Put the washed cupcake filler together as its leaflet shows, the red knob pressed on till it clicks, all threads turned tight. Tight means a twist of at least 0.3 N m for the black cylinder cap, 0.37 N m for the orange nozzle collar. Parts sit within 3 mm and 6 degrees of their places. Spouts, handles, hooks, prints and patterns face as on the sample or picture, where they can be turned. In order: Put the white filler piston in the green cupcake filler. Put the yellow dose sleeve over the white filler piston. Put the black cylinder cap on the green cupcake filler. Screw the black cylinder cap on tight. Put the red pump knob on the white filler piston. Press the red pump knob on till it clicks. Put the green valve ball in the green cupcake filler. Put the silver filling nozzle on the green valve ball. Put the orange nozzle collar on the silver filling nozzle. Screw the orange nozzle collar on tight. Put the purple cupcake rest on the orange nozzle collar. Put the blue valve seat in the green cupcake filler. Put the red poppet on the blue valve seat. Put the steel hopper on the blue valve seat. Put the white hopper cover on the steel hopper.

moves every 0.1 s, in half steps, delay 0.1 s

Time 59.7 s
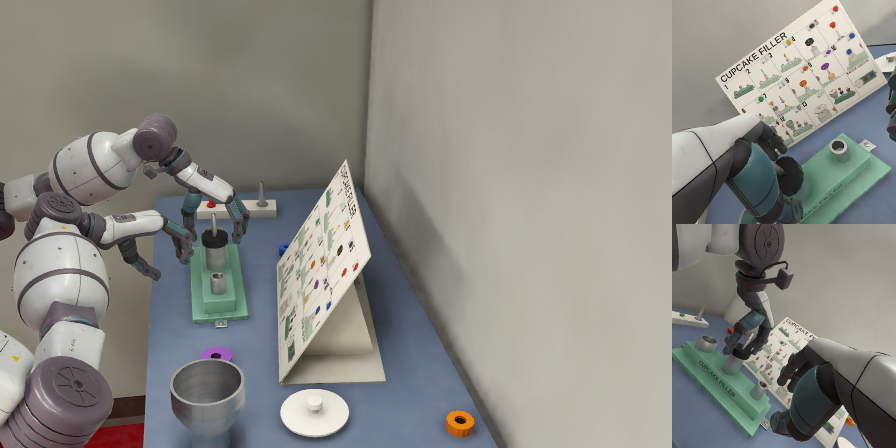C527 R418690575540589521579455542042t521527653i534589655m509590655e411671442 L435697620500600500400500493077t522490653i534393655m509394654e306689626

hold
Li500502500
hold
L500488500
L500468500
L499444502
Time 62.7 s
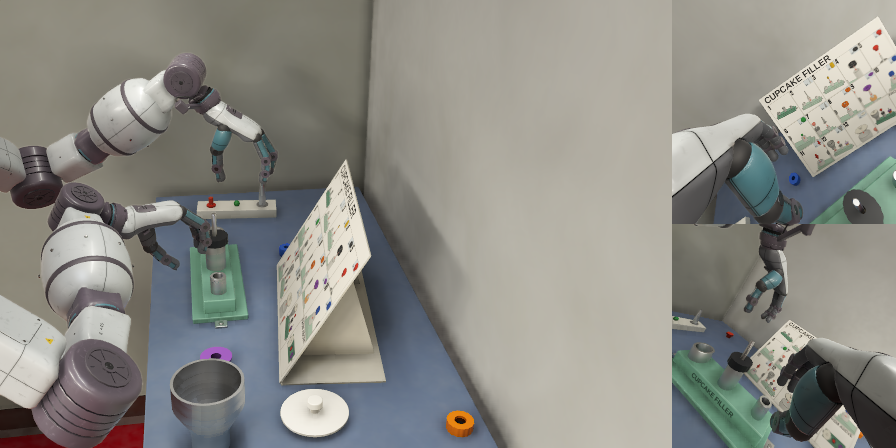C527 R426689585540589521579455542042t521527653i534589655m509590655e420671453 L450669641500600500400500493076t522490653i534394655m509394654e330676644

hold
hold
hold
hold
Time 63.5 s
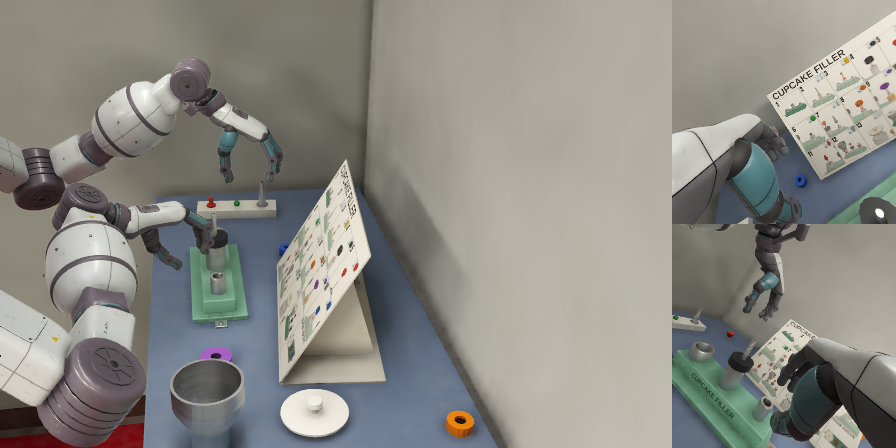C527 R427690586539589521579455542042t521527653i534589655m509590655e420671453 L455672649506600498401506485068t522486653i534398655m509398654e330677643

L552528589492468479500t499496500i500505500m500505500
L553534593490468478500t500496500
L554540596489466480500i500502500m500501500
L554542596487466479500t501490499i500505499m500504499
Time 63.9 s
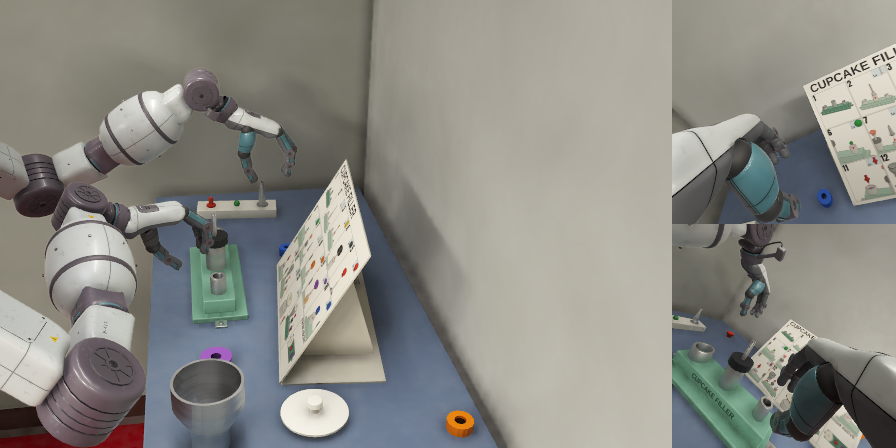C527 R427690586540589521579455542042t521527653i534589655m509590655e420671453 L468679669522597493410517460059t522481653i534403655m509402654e332680640

L557544595486466483500t500499500i500501500m500501500
L557546595483468487500i500499500
L558548593482468490500
L556554590481466492500
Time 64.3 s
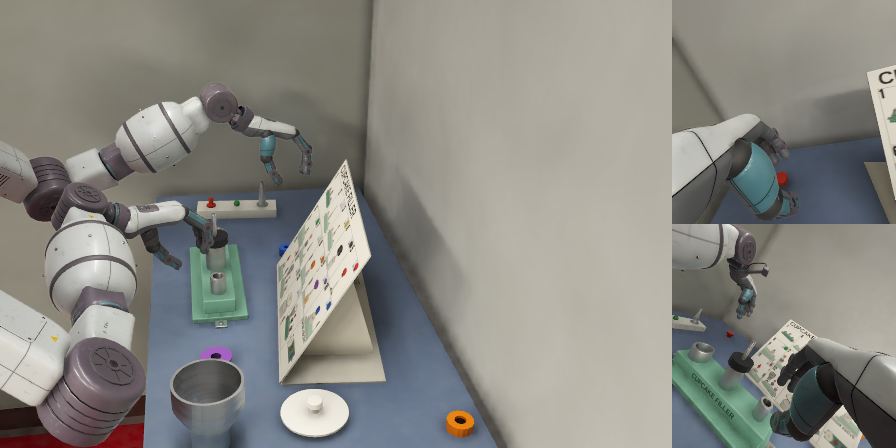C527 R427689586540589521579455542042t521527653i534589655m509590655e420671453 L479688687531594486422517440057t521480653i534403654m509404654e341678636

L555558586480466496500
L552562583480466498500
L549568573479468500500
L542574563480468502500
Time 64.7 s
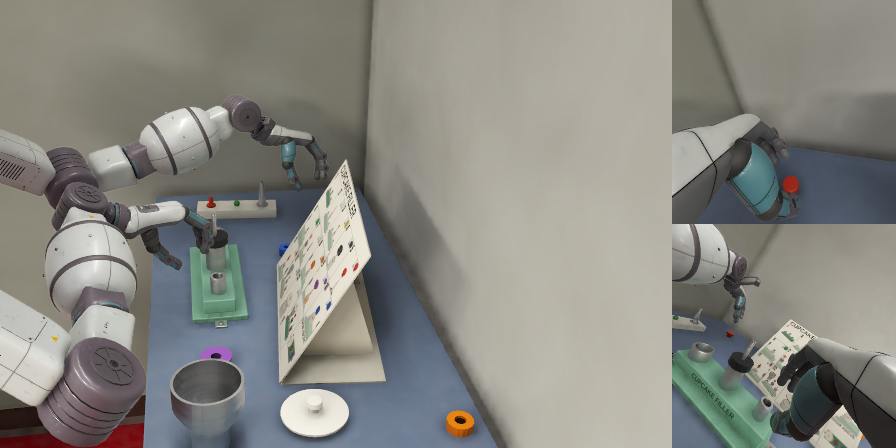C527 R427689586540589521579455542042t521527653i534589655m509590655e420671453 L489701703535591479437506422057t521481653i534403654m509404654e355669634

L532568539484474504500
L519554520489480503500
L508532507495488503500
L501512502
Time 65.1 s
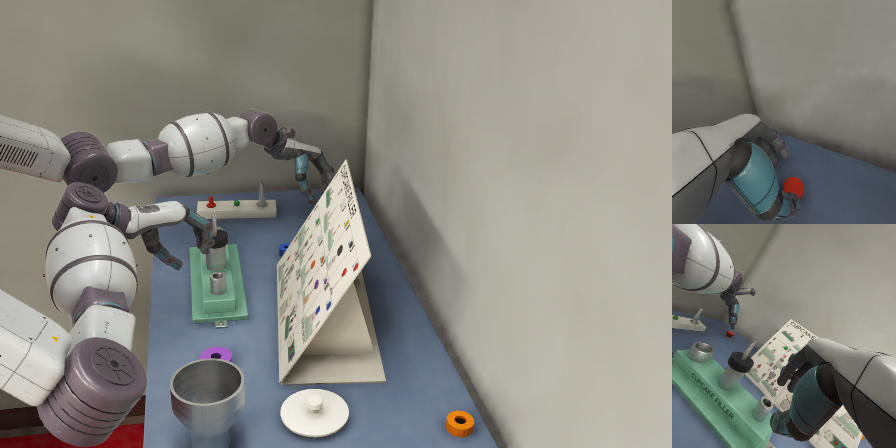C527 R427690586539589521579455542042t521527653i534589655m509590655e420671453 L493710707536590476447499415057t521481653i534403654m509404654e364661633

hold
hold
hold
hold
hold
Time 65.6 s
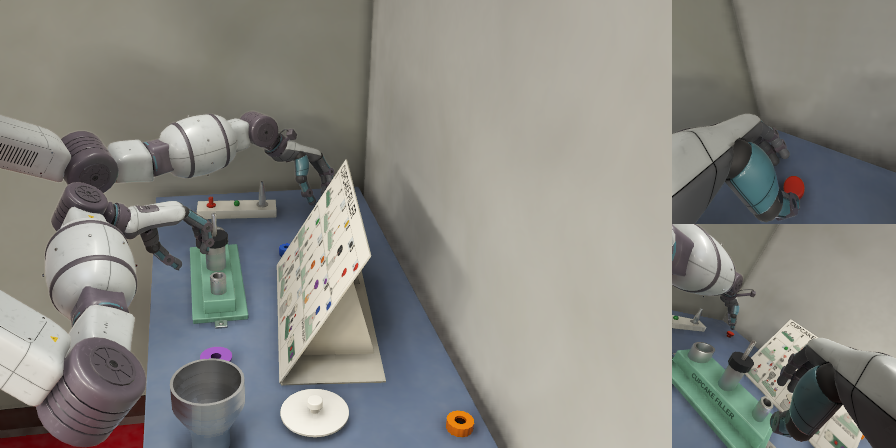C527 R427690586539589521579455542042t521527653i534589655m509590655e420671453 L493710707536590477447499415057t521481653i534403654m509404654e364661632

hold
L502498501
hold
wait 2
L504518495
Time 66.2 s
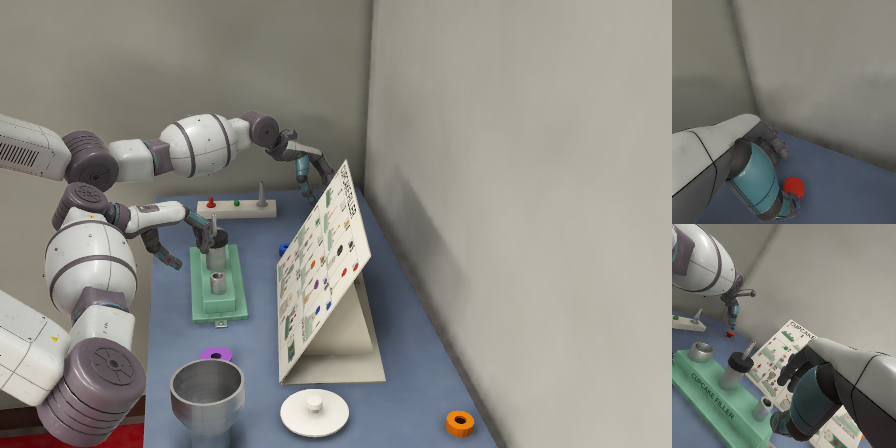C527 R427690586539589521579455542042t521527653i534589655m509590655e420671453 L493710707536590477447499415057t521481653i534403654m509404654e364661633

L507536492
L509550490
L511544493501500498500
L508538494
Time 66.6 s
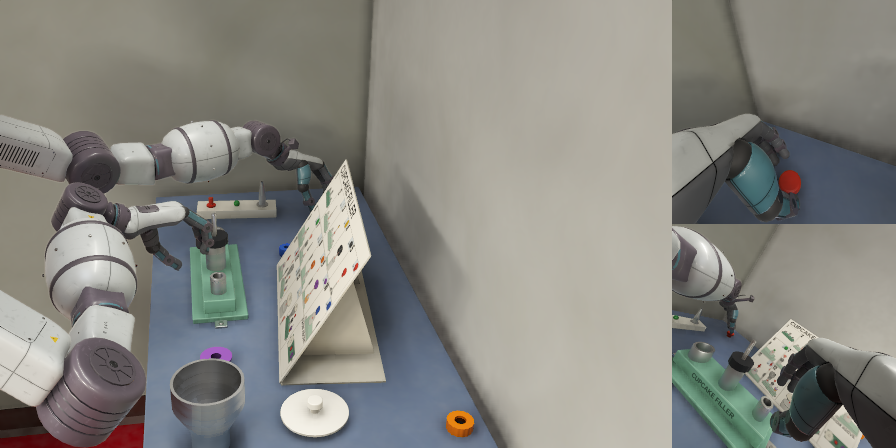C527 R427690586540589521579455542042t521527653i534589655m509590655e420671453 L495718705536590477447499415057t521481653i534403654m509404654e366660631

L506532495
L502518499
hold
hold
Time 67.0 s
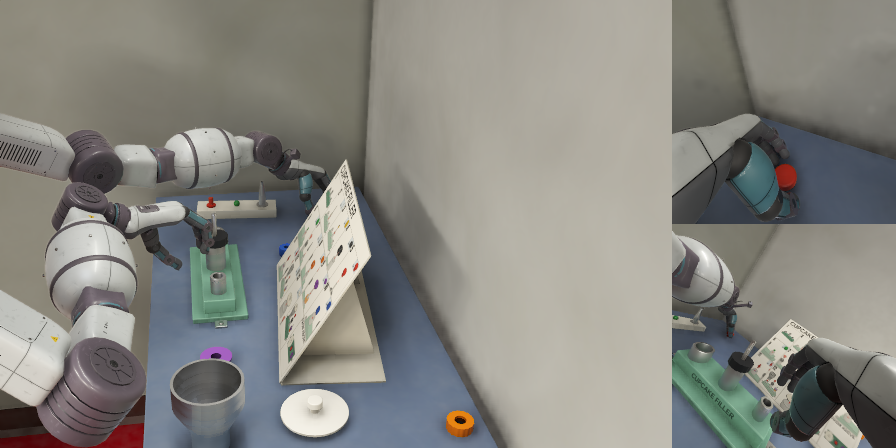C527 R427689586540589521579455542042t521527653i534589655m509590655e420671453 L495722705536590477447500415057t521481653i534403654m509404654e368659630

R500500500
hold
Lt500497500i500503500m500503500
Lt500495500i500505500m500504500
Lm500504500
Lt500496500i500505500m500504500
Lt500496500i500505500m500504500
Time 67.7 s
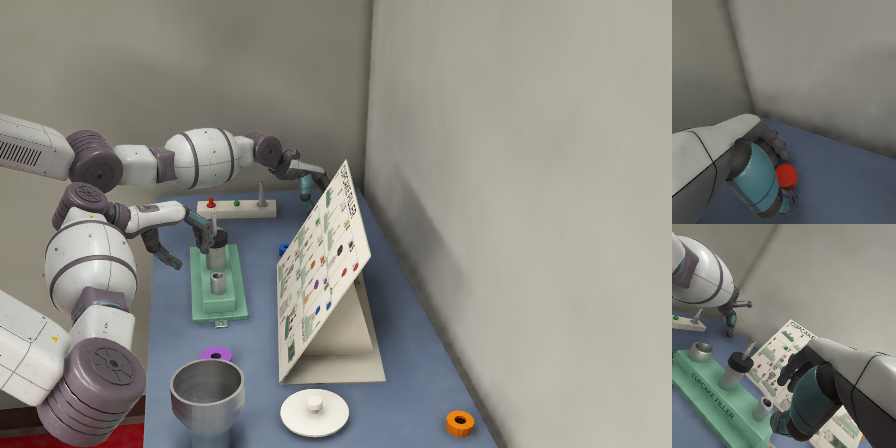C527 R427689586540589521579455542042t521527653i534589655m509590655e420671453 L495722705536590477447500415048t522476653i534408654m509408654e368659630

Li500505500m500504500
Lt500496500i500505500m500504500
Lt500496500i500505500m500504500
Lt500496500i500504500m500504500
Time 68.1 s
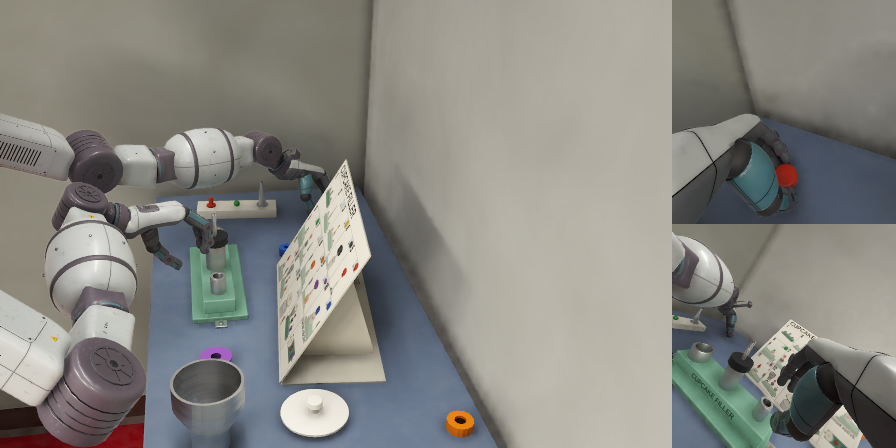C527 R427689586540589521579455542042t521527653i534589655m509590655e420671453 L495722705536590477447500415037t522472653i534415654m509413654e368659630

Lt500496500i500505500m500504500
Lt499500500i500505500m500504500
Lt500495499i500502500m500501500
Lt501484496i499505498m500505498
Lt502474493i498509497m500508497
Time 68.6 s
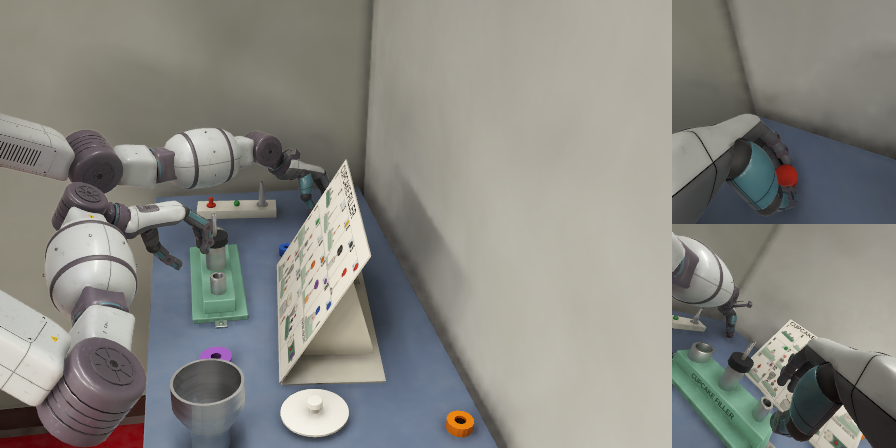C527 R427689586540589521579455542042t521527653i534589655m509590655e420671453 L495722705536590477447500415034t522471653i534418655m509416654e368659630

L500488500t502474493i498511497m500510496
L500462500500504500500t502475493i498513497m499512496
L496432493500514500500
L487408481500524500500
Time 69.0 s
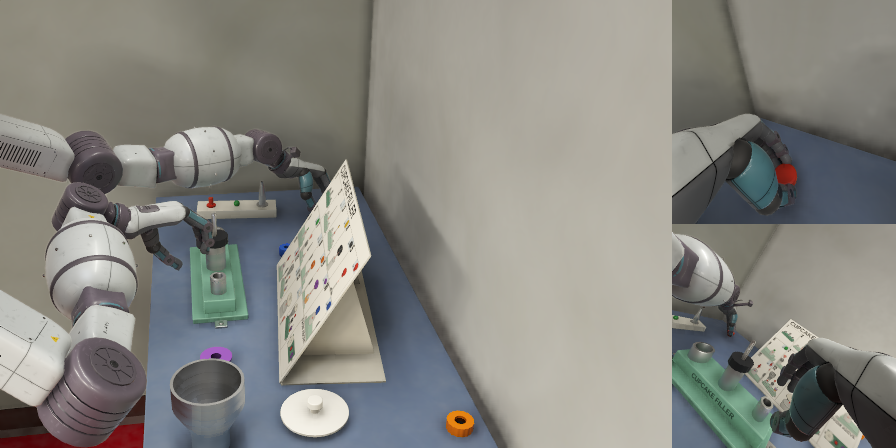C527 R427690586539589521579455542042t521527653i534589655m509590655e420671453 L495718704536590476445500416031t522467653i533417655m509416654e366660631

L474402467500530500500i499513496
L466404454500532500500
L457414441498534499500
L452424431498534501500
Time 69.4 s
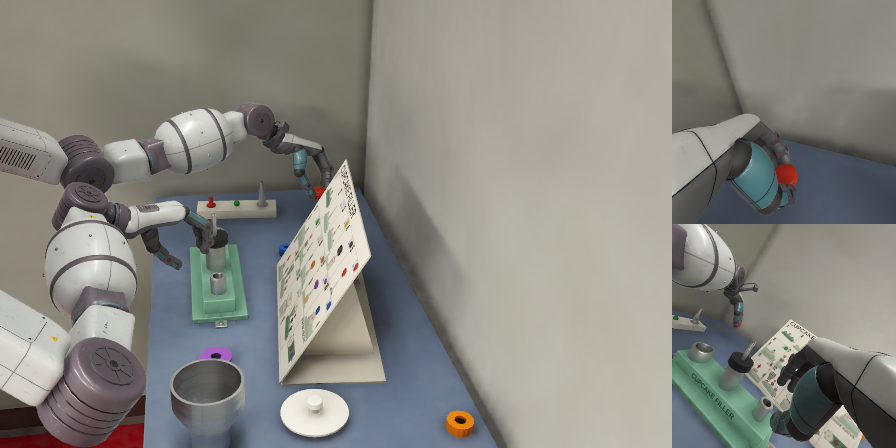C527 R427689586539589521579455542042t521527653i534589655m509590655e420671453 L490699697531591471430501428030t522468653i534418654m508417654e358666634

L447432425498534501500
L445438420498536501500
L441446417496536501500
L440454415496536501500
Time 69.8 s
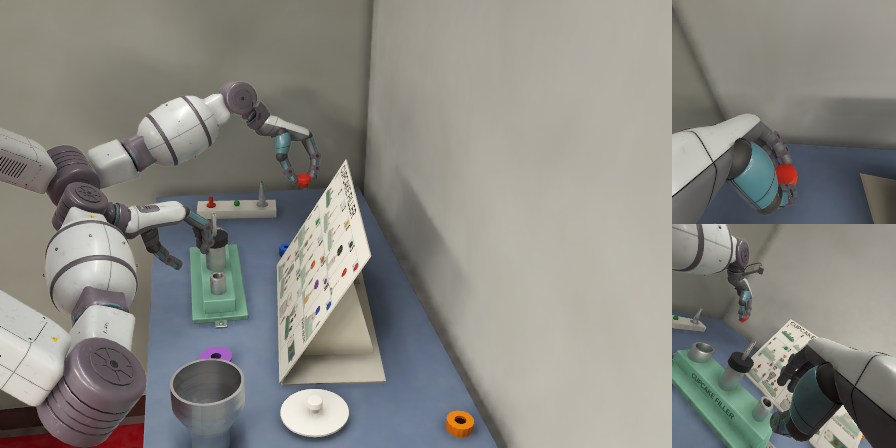C527 R427689586539589521579455542042t521527653i534589655m509590655e420671453 L479685682523591465416501446030t522468653i534418654m508417654e349673635

L438458414498534501500
L437462412498534501500
L437466410498534501500
L438472408496536501500
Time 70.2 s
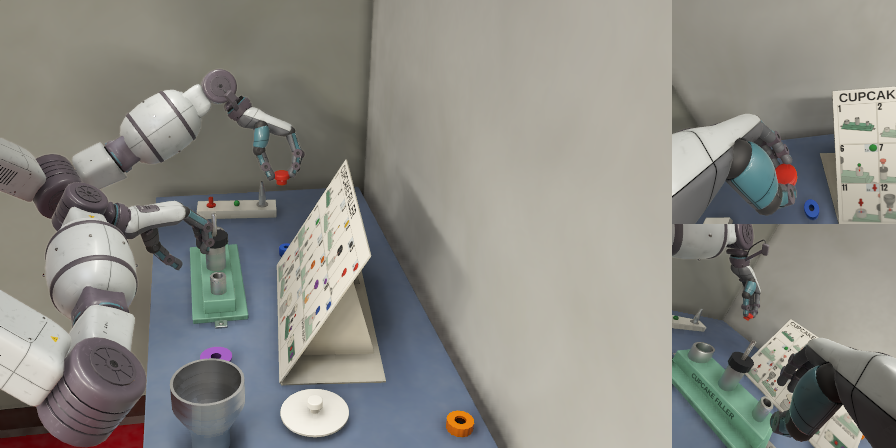C527 R427689586539589521579455542042t521527653i534589655m509590655e420671453 L465676663514591460405501469030t522468653i534418654m508417654e341679635

L436474407496536501500
L436478409497534503500
L434482409497534503500
L434486407498534501500
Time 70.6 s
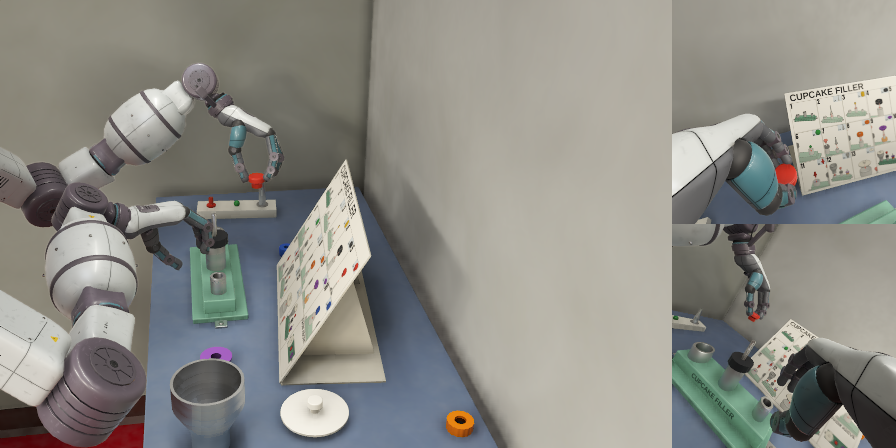C527 R427689586539589521579455542042t521527653i534589655m509590655e420671453 L453672647505591458401500488030t522468653i534418654m508417654e335683635

L434494407498534501500
L438498408498534501500
L447508421497530503500
L460518440497524503500
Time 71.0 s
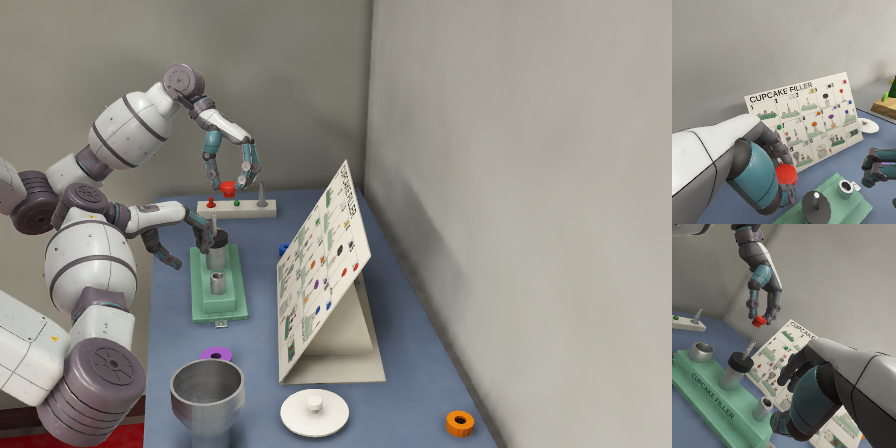C527 R427689586539589521579455542042t521527653i534589655m509590655e420671453 L439671627494591458401500513030t522468653i534418654m508417654e329688632

L476520463496516501500
hold
hold
hold
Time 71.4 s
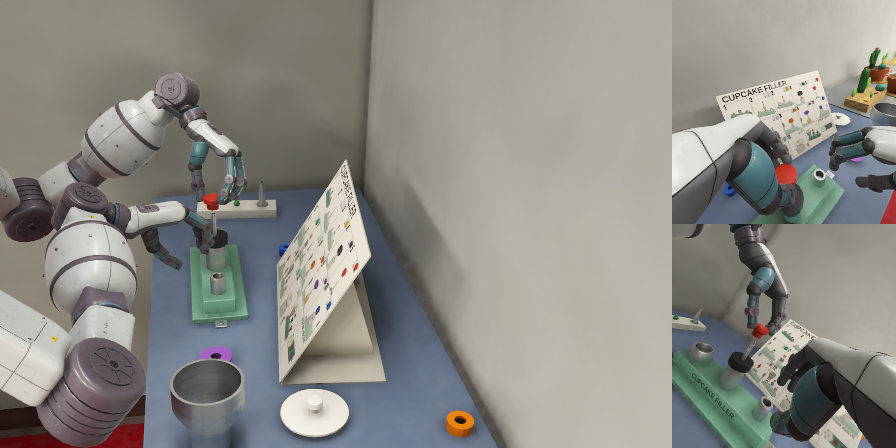C527 R427689586539589521579455542042t521527653i534589655m509590655e420671453 L436674622492590457402500520030t522468653i534418654m508417654e327690631

hold
hold
hold
L499508496502500501500
L500514492
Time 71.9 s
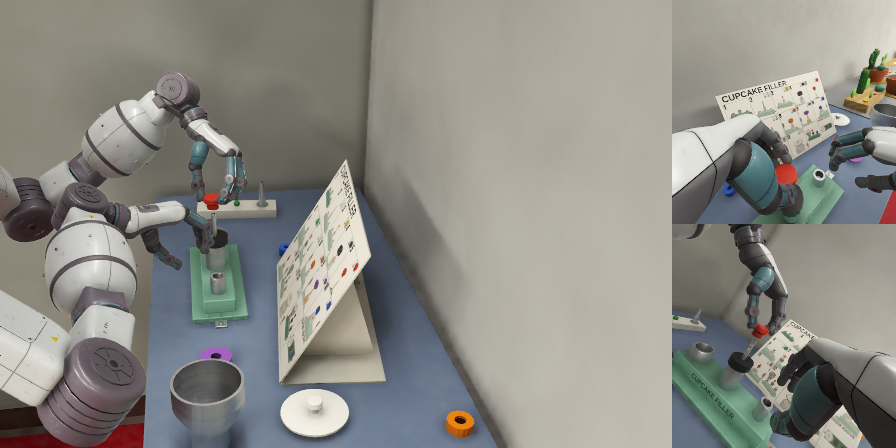C527 R427689586540589521579455542042t521527653i534589655m509590655e420671453 L436674621491590457402500520030t522468653i534418654m508417654e327690631

L500518492
L501514496
L500514500
L500512500
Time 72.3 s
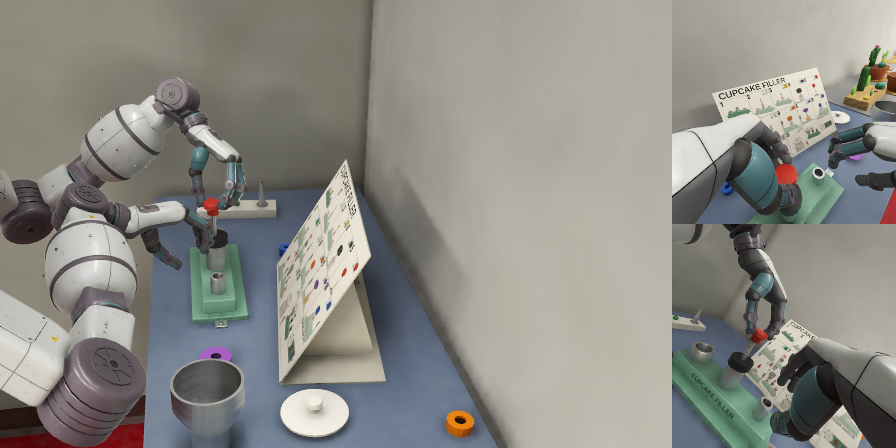C527 R427689586539589521579455542042t521527653i534589655m509590655e420671453 L436677621491590458402500520030t522468653i534418654m508417654e325691630

L500508500
hold
L500500500
hold
hold
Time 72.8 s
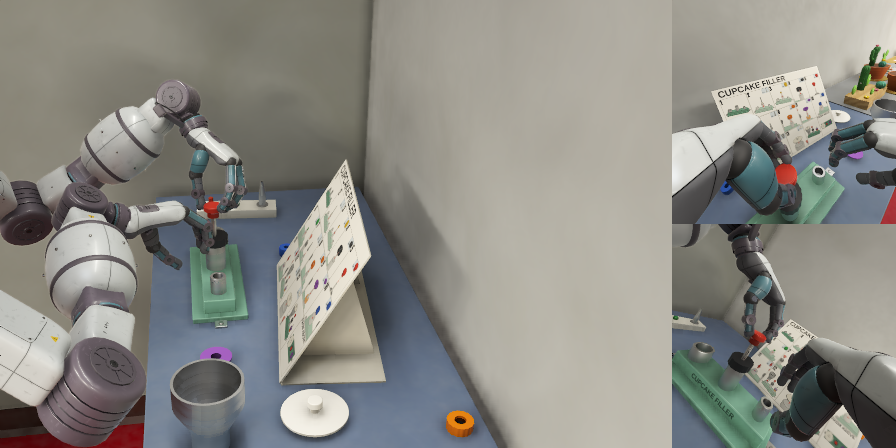C527 R427689586540589521579455542042t521527653i534589655m509590655e420671453 L436678621491590458402500520030t522468653i534418654m508417654e325691630

L500506500t503468490i497517495m500515494
L500514500t504466488i497518494m500516493
L500518500t504465488i497519494m500517493
L500520500
L500526500502500501500
